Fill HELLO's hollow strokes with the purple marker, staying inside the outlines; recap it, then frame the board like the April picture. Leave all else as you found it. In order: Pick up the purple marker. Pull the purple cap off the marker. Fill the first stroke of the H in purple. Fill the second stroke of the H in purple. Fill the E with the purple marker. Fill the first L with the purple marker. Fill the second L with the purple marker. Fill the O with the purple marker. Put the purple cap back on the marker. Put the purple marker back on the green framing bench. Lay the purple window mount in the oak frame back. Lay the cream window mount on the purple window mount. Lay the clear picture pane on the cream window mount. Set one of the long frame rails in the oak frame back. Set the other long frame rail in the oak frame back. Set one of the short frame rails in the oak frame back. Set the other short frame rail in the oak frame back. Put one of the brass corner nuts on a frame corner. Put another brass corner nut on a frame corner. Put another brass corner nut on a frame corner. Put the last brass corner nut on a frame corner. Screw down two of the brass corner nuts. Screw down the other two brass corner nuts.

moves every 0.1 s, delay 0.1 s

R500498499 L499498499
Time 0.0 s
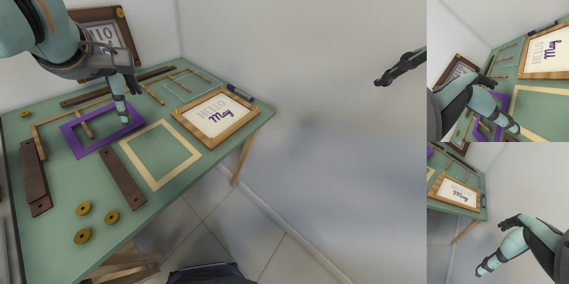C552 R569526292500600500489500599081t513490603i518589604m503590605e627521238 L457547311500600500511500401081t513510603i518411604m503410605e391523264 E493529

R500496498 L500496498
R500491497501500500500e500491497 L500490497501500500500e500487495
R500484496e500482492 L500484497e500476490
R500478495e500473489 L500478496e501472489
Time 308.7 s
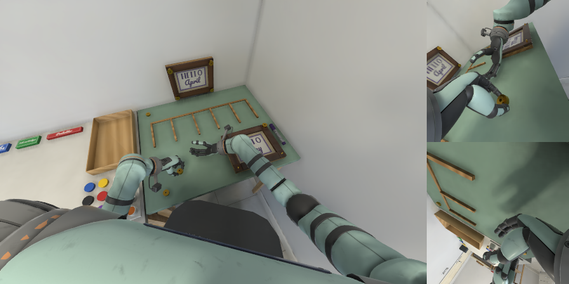C557 R474631330404475510474596493044t513511605i518568605m503568605e561611263 L461639307524596490445505417011t513477604i513445605m505462553e415617226 E512553

L497491514494493486500
L497492514494493486500
R501499499 L497492515494493486500
L497491515494493486500
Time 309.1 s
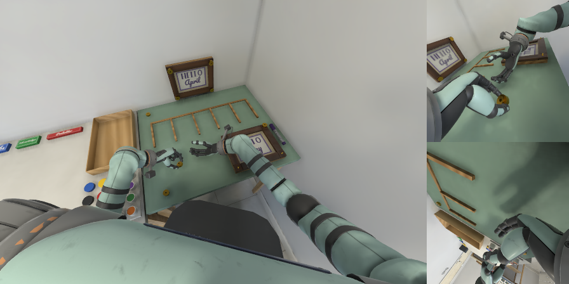C557 R474631330404475509474596494044t513511605i518568605m503568605e561611263 L460635314548586484457507410011t513477604i513445605m505462553e413618232 E512553

L497491514494493486500e501502511
L497492514493493486500e503503510
L497493514493493486500
L498492514494493487500
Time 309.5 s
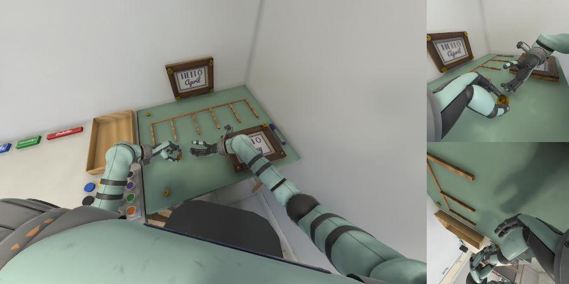C557 R474631329404475509474596494044t513511605i518568605m503568605e561611263 L459632320565573481467506406011t513477604i513445605m505462553e413618236 E512553

L498492514494492487500
L498493514494493486500
L499493513494493486500
L501494510494493487500
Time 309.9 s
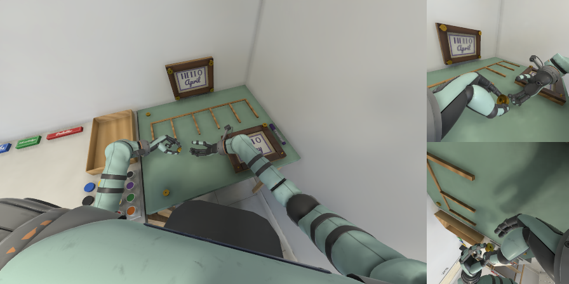C557 R474631329404475509474596494044t513511605i518568605m503568605e561611263 L458628327583554483479501402011t513477604i513445605m505462553e414619240 E512553

L503496508494493487500e511504503
L506498506494493487500e515505501
L509499504494493487500
L511501501495494489500e508502496
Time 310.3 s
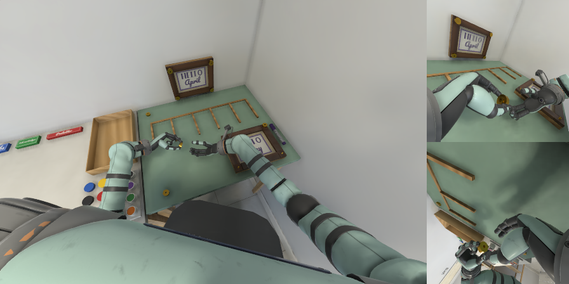C557 R474631329404475509474596494044t513511605i518568605m503568605e561611263 L461628330593535488489495401011t513477604i513445605m505462553e419621240 E512553

L511501499496495491500e501500495
L507501498497497493500
L504501498498498496500
L503499499
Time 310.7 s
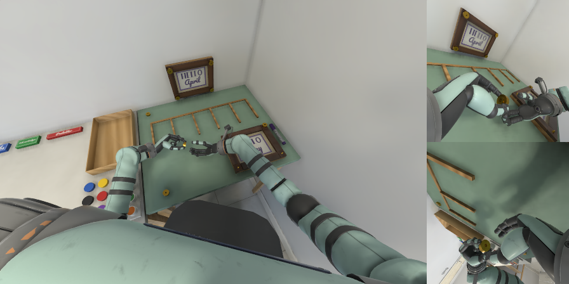C557 R474631329404475509474596494044t513511605i518568605m503568605e561611263 L464628330596526491493492401011t513477604i513445605m505462553e420621238 E512553

hold
L501498499500500500500
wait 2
R494497500
R488495501
